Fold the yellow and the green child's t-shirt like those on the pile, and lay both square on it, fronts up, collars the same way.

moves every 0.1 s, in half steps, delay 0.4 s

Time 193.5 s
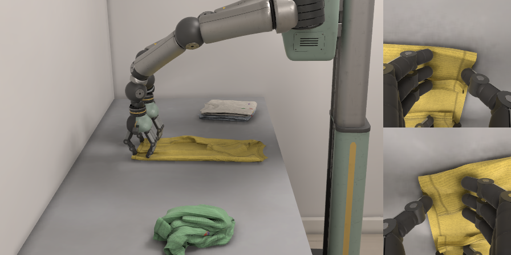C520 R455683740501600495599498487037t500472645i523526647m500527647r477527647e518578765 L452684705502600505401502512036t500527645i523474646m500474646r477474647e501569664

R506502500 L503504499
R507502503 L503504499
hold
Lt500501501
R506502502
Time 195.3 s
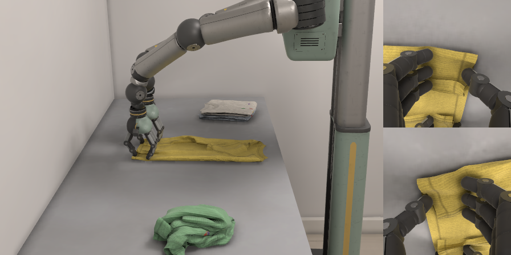C520 R455685740501600495599498487036t500472645i523526647m500526647r477526647e518579762 L451685705502600505401502513036t500528645i523474647m500474646r477474647e502570665

R507504503499500497500i500502501 Li500500499
R507502503500500494500t500499500
R506502502500500496500i500503501
Rt500500501i500500501r500499500 Lt500499500i500501500m500501500r500501500
R507502503t500502500i500498500 L504504500t500496499m500502500r500502500
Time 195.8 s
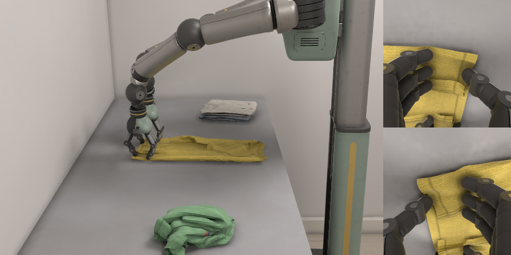C520 R455685740502600494599497487036t500472645i523526646m500526646r477526647e519580759 L452685705502600505401502513036t500528645i523474647m500474646r477474647e502570665

Rt500507499i500495499m500497500r500496499 L506502500t500490497i500504499m500505499r500505499
R510502502t500512496i500492498m500493499r500493498 L507502498500500500500t500485495i500507498m500507498r500508498
Rt500513496i500492498m500492499r500492498 L507504498t500487496m500507498
R510500502t500511497i500493499m500493499r500493499 L507502498t500491498i500506499m500505499r500506499
R510500502i500494499m500495499r500495499 L507500498t500494499i500505500m500504500
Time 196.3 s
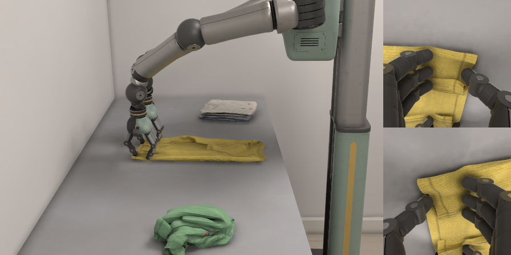C520 R455685740504600494599495487034t500474644i523525647m500526646r477525646e521582753 L452685705502600505401502513031t500525644i523475646m500476646r477476646e502570665

R510500502t500506499i500494500m500495499r500495500 Li500505500m500504500r500504499
R510500502r500496500 L504502500t500496500i500504500m500504500r500504500
Rt500504500i500496500m500496500r500496500 L504502500t500496500i500504500m500504500r500504500
R510500502t500504500i500496500m500496500r500496500 L507502498i500504500r500504500
R510502502i500496500m500496500 Lt500495499i500504500m500505500r500504500
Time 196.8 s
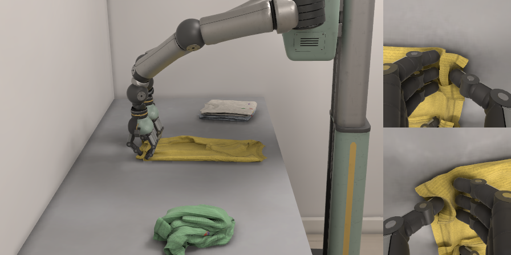C520 R456685739505600494599495487011t500488641i523515645m500517645r477516645e521582753 L453685705502600505401502513010t500511641i523483644m500483645r477484645e502570664

Rt500504499i500496500m500495500r500497500 L504504500i500504500m500505499
R507500503t500505498i500496499m500495499r500497499 L504504500t500494498m500505499r500503499
R510500502t500506498m500495499r500497499 L507502498i500504500m500505499r500503499
R510502502i500497499r500497499 Lt500494498m500505499r500503499
Ri500497500m500495499 L505504498m500505499r500503500
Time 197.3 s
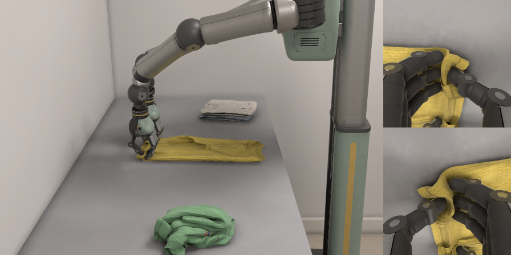C520 R456685739505600494599495487005t500491641i523511645m500513645r477511645e521582753 L453686705502600505401502513006t500509641i523487644m500486645r477488645e501570663

R510500502 L507504498m500505499r500503500
R512502502t500506498r500498500 Lt500494498i500502500
Rm500494499 L507502498i500502500m500505499
R511502500i500498500r500498500 Li500502500m500506499r500502500
Rt500507497r500497499 Lr500503499
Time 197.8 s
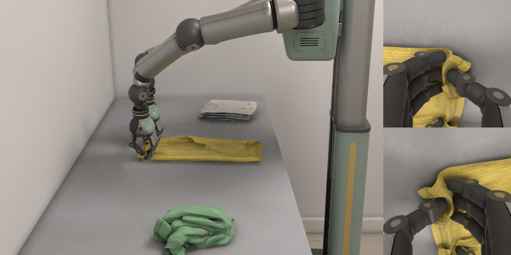C520 R457685739505600494599495487004t500491642i523508644m500513645r477509644e521582753 L454686705502600505401501513003t500508641i523490644m500488645r477491645e501569662

R510502502i500497499m500494498 L504504500t500493497i500502499m500506498
L504504500m500506498
R510500502
Ri500498500 Li500502500
hold
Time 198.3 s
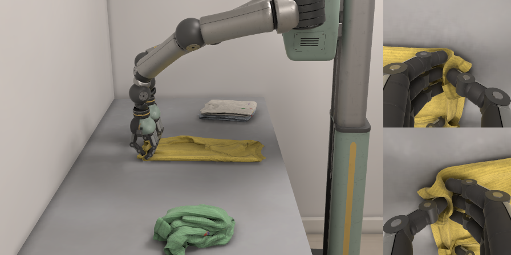C520 R457685739505600494599495487003t500491642i523507644m500512646r477508644e521583752 L455685704502600505401501513002t500508642i523491644m500488646r477492645e501569662

hold
Rt500508497e504504489
hold
hold
Rm500493498
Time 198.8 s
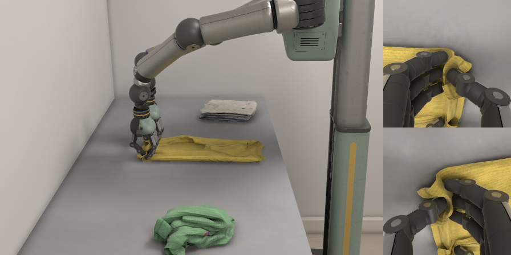C520 R458685739505600494599494487003t500491642i523506644m500512646r477507644e521583751 L455685704502600505401501513002t500508642i523492645m500488646r477492645e501569662

Rr500497500
hold
hold
Rt500508497i500498500
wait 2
Rt500509496i500498499m500492498r500497499e493498523
Re489498541
Re488498549
Ri500498499e491498546
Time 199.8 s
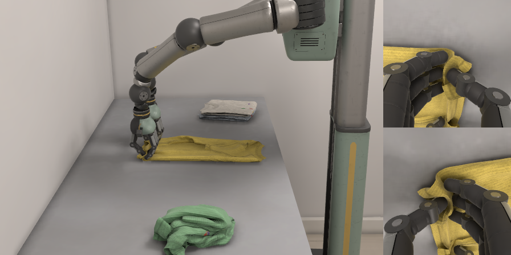C520 R458685739505600494599495487003t500492643i523505645m500512646r477507645e522583749 L455685704502600505401501513002t500508642i523492645m500488646r477492645e501569662

hold
Re495494526
R510502502
Re494490521
Re494486515
